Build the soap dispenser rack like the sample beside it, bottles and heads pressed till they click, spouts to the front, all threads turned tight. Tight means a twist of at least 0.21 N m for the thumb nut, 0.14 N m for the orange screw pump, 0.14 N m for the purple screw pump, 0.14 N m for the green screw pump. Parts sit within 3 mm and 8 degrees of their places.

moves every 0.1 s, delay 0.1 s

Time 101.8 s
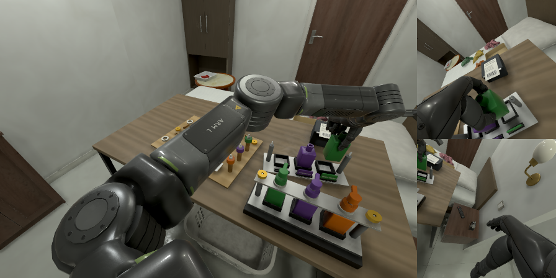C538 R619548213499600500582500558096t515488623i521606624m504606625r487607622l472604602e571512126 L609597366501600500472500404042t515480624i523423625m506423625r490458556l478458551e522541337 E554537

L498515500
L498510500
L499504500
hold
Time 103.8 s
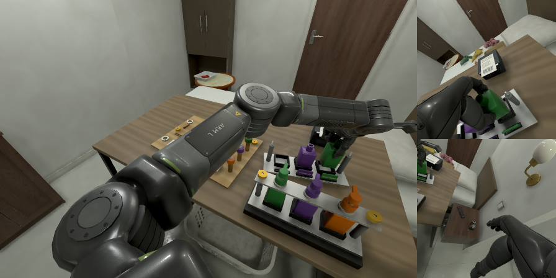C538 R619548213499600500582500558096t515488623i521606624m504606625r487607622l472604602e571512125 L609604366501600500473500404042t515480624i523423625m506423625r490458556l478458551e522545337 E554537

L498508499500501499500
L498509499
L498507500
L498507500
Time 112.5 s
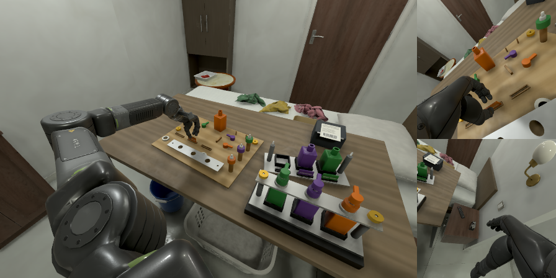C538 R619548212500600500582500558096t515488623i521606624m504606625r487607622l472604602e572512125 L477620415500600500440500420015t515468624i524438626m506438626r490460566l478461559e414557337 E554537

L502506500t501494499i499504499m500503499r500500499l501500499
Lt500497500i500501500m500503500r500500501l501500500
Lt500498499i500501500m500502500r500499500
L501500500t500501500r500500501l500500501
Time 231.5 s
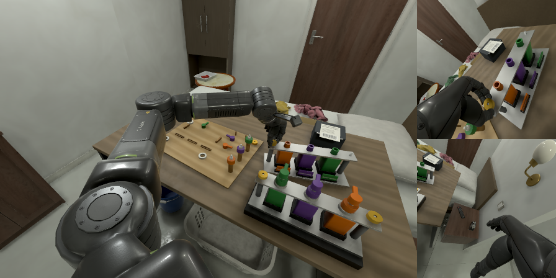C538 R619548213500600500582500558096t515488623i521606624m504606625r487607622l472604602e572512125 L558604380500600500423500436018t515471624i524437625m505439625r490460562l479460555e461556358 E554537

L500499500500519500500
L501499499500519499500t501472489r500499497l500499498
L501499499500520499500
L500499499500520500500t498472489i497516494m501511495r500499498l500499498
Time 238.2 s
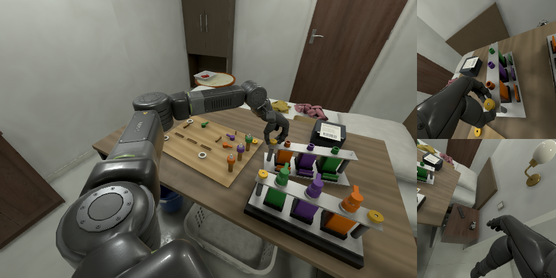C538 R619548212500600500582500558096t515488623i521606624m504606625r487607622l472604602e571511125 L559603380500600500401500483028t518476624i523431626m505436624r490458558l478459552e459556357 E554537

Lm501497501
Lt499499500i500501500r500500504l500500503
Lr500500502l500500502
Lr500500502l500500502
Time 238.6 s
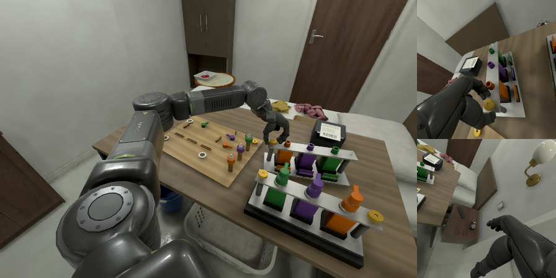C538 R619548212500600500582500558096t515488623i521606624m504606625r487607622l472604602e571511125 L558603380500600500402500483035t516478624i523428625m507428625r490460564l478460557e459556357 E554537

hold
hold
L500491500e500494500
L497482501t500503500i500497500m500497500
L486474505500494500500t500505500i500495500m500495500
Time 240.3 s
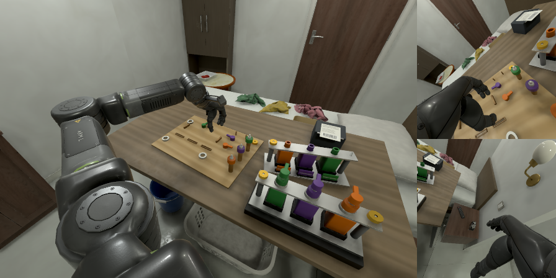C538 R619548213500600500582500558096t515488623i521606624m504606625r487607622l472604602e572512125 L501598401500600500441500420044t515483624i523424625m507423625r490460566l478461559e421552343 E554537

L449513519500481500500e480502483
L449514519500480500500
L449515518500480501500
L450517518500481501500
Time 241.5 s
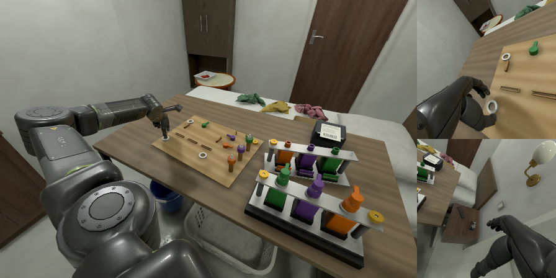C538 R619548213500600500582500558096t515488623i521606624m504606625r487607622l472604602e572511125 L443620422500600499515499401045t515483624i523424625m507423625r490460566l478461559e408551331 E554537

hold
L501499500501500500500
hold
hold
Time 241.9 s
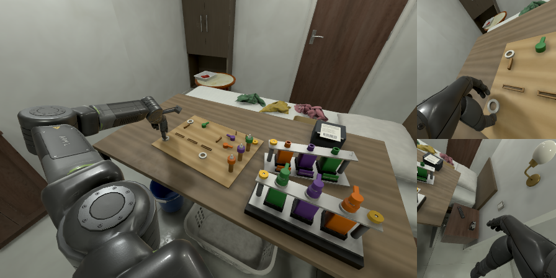C538 R619548212500600500582500558096t515488623i521606624m504606625r487607622l472604602e572512125 L442622422500600500517500401045t515483624i523424625m507423625r490460566l478461559e409551332 E554537

hold
hold
L502498500
L504498499
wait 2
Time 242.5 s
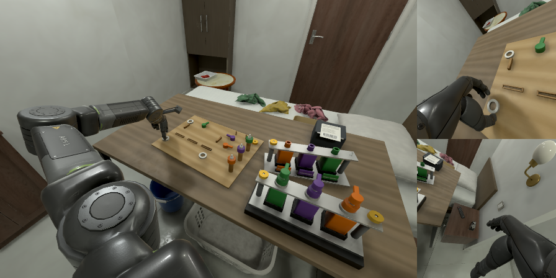C538 R619548213500600500582500558096t515488623i521606624m504606625r487607622l472604602e572512125 L443622422500600500517500401045t515483624i523424625m507423625r490460566l478461559e409551332 E554537

hold
L501502500
L500506500
L500508500
L501508500t500497500i500503500m500503500
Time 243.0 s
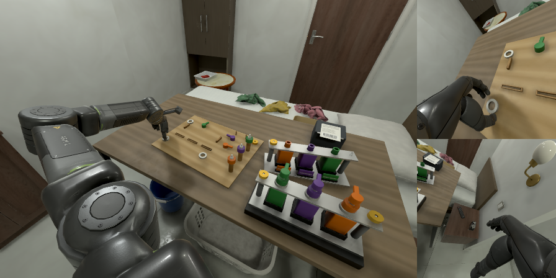C538 R619548213500600500582500558096t515488623i521606624m504606625r487607622l472604602e572511125 L442623422500600500517500401045t515483624i523424625m507423625r490460566l478461559e409551332 E554537

L501508500t500496500i500502500m500501500
L501508500t500494500i500503500m500502500r500500497l501500498
Lt500499500i500501500r500500501l501500500
Lt500496500i500503500m500503500r500500499l500500499
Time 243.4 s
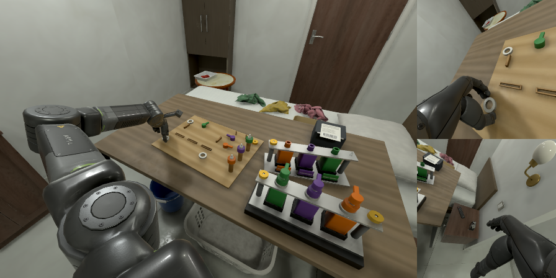C538 R619548213500600500582500558096t515488623i521606624m504606625r487607622l472604602e572511125 L442627422500600500517500401039t515479624i523426625m507425625r490460565l479461559e410551333 E554537

Lt500501500i501500500m500501500r500500502l500500501
Lt500496500i500505500m500505500l500500501
Li500505500
Lm500505500
Lt500496500i500505500m500505500
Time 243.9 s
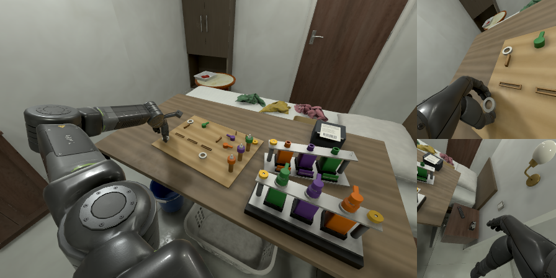C538 R619548213500600500582500558096t515488623i521606624m504606625r487607622l472604602e572511126 L442627422500600500517500401032t515477624i524431625m507430625r490460566l479461559e410551334 E554537

Lt499500500i500505500m500502500
Li500503500m500499500
L501501500t500495499i500501499m500502499r500500499
Lt501492498m500503499r500500497l500500497
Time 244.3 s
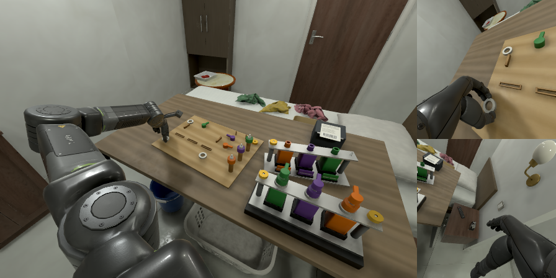C538 R619548213500600500582500558096t515488623i521606624m504606625r487607622l472604602e572511126 L442627422500600500517500401030t515478625i524434626m507432625r490460566l479461559e410551334 E554537

Lt501492499i500501499
Li499502500r500500497
Lr500500497l501499498
Lr500500497l501499498
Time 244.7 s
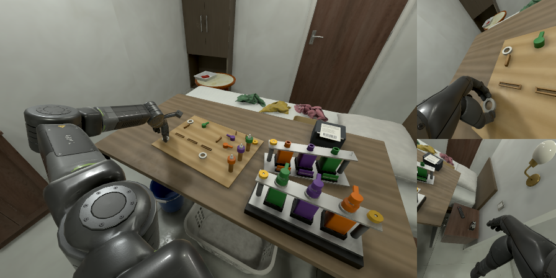C538 R619548213500600500582500558096t515488623i521606624m504606625r487607622l472604602e572511126 L442627422500600500517500401029t515476624i524433625m507432625r490460563l479461557e410551334 E554537

Ll500499498
L501500500r500499498l500499498
L501497500
L503492500
L515486496t500495499
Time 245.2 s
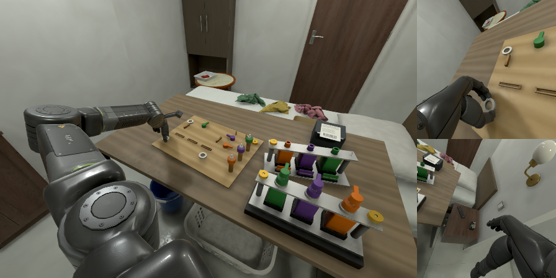C538 R619548213500600500582500558096t515488623i521606624m504606625r487607622l472604602e572511126 L442627422500600500517500401028t515476624i523433626m507432625r490459560l479459554e410551333 E554537

L530481490t500496499l500501501
L543479485
L550479483r500500501
L553480482
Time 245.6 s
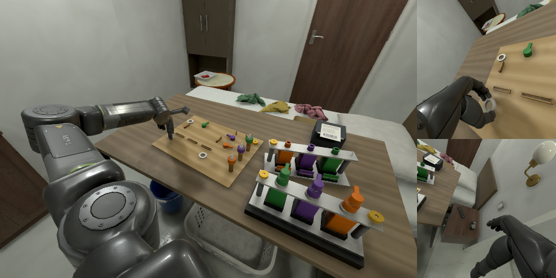C538 R619548212500600500582500558096t515488623i521606624m504606625r487607622l472604602e572512125 L453620418500600500517500401029t515476624i523434626m507432625r490459559l478460554e410551334 E554537

L554480482t500494499
L554480482
L554481482r500500499
L554481482499500500500l500500499
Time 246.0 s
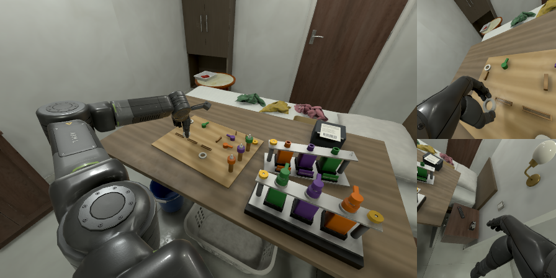C538 R619548213500600500582500558096t515488623i521606624m504606625r487607622l472604602e572511125 L474612411500600501517501402029t515476624i523434626m507432625r490459560l478460554e416551339 E554537

L555482482
L554482482
L554483482t500495499
L554483482l501500501e539497521
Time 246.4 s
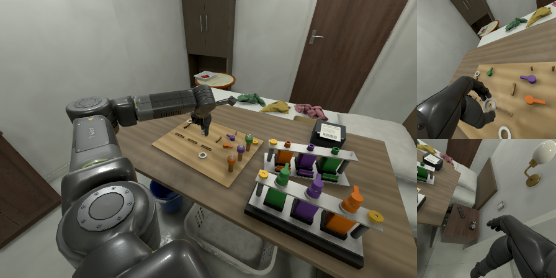C538 R619548213500600500582500558096t515488623i521606624m504606625r487607622l472604602e572511125 L495605403500600500517500402029t515476624i523434626m507432625r490459559l478460554e427553347 E554537

L554484482r500500501e544495519
L555483482
L554486481
L554487481
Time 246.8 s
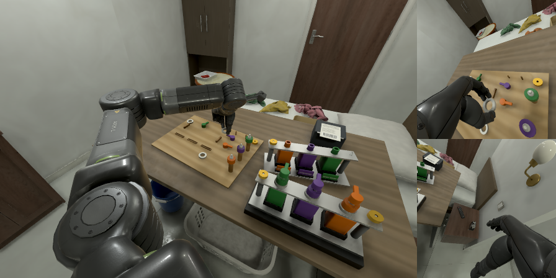C538 R619548212500600500582500558096t515488623i521606624m504606625r487607622l472604602e572511125 L517598396500600500518500402029t515476624i523434626m507432625r490459560l479460554e444552354 E554537

L554487481
L554488481
L555489481
L555492482e554495498
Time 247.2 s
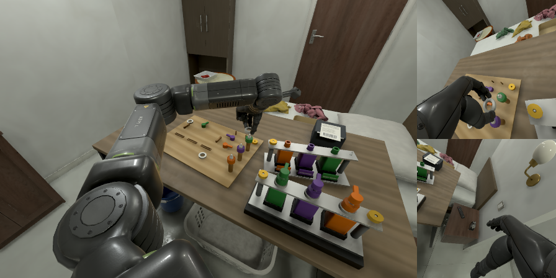C538 R619548212500600500582500558096t515488623i521606624m504606625r487607622l472604602e571511125 L539593388500600500517500402029t515476624i523434626m507432625r490459560l479460555e465550358 E554537

L554495482e554494494
L552500482e551498491
L547506483e547501489
L533513488
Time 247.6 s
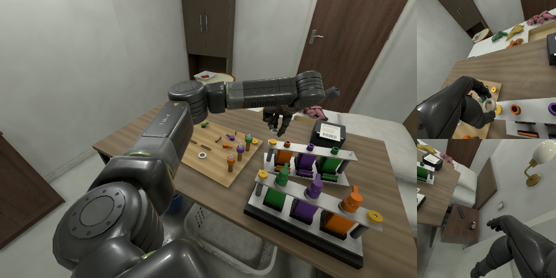C538 R619548213500600500582500558096t515488623i521606624m504606625r487607622l472604602e571511125 L562591380500600499517500402029t515476624i523434626m507432625r490459560l479460555e487549356 E554537

L518514494
L506511498
hold
hold
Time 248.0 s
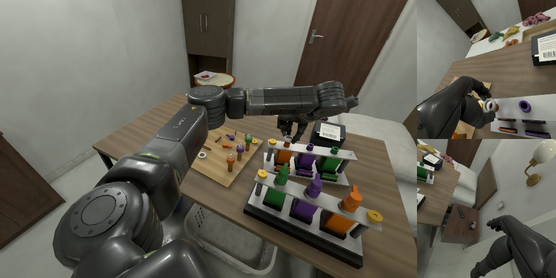C538 R619548212499600500582500558096t515488623i521606624m504606625r487607622l472604602e571511125 L571597377500600500517500402029t515476624i523434626m507432625r490459560l479460555e496551353 E554537

hold
hold
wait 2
L497499500
L496499500
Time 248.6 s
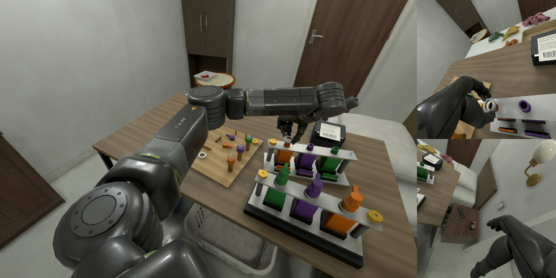C538 R619548212500600500582500558096t515488623i521606624m504606625r487607622l472604602e571511125 L571597377500600500517500402029t515476624i523434626m507432625r490459560l479460555e496551353 E554537

hold
hold
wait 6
L500500500503500500500
L500500499506500500500
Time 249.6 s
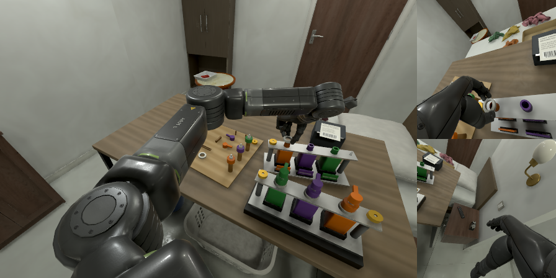C538 R619548212500600500582500558096t515488623i521606624m504606625r487607622l472604602e571511125 L571597377500600500517500402029t515476624i523434626m507432625r490459560l479460555e495551353 E554537

L500500497509500501500
L501500496512500502500
L502501495515500502500
L501501495515500502500
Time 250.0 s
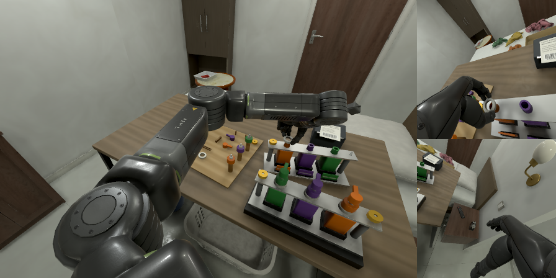C538 R619548212500600500582500558096t515488623i521606624m504606625r487607622l472604602e571511125 L571597376499599512517512402029t515476624i523434626m507432625r490459560l479460555e497551353 E554537

L500501496512500501500
L500501497509500501500
L499503499
L499504500
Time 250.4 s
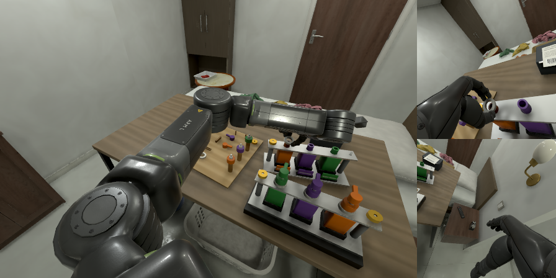C538 R619548212499600500582500558096t515488623i521606624m504606625r487607622l472604602e571511126 L571597375497596529517529406029t515476624i523434626m507432625r490459560l479460555e499552352 E554537

L499503502
L498501503
L498500503498500500500
L499500503495500499500
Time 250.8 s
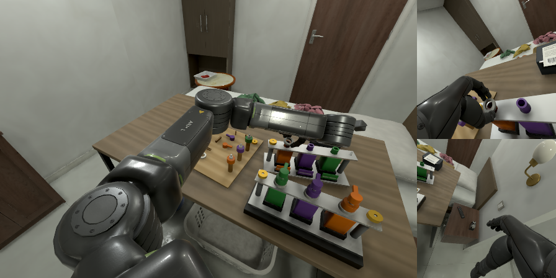C538 R619548212500600500582500558096t515488623i521606624m504606625r487607622l472604602e571511125 L571599376496595530517530406029t515476624i523434626m507432625r490459560l479460555e500553352 E554537

L499500503491500498500e495496502
L498499504487500497500
L498499504485500497500
L498500504485500497500
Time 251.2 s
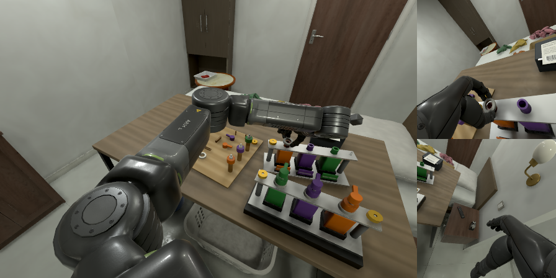C538 R619548212500600500582500558096t515488623i521606624m504606625r487607622l472604602e571511125 L571599376498598522517522404029t515476624i523434626m507432625r490459560l479460555e498552353 E554537

L499500503488500498500
L499500502492500498500
L499501501496500499500
L499502500
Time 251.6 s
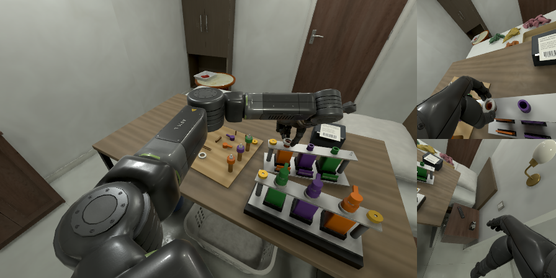C538 R619548212500600500582500558096t515488623i521606624m504606625r487607622l472604602e571511125 L571600377502600502518501402029t515476624i523434626m507432625r490459560l479460555e496553353 E554537

hold
hold
hold
L499503500
L499508500
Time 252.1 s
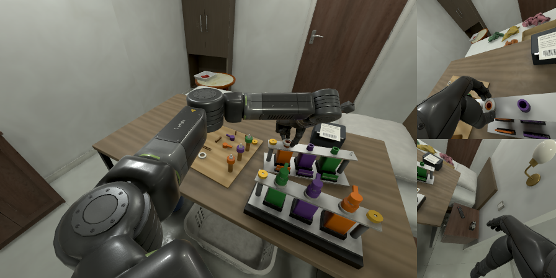C538 R619548213500600500582500558096t515488623i521606624m504606625r487607622l472604602e571511125 L571600377502600500518500402029t515476624i523434626m507432625r490459560l479460555e495553353 E554537

L499509500
L499506500
hold
hold
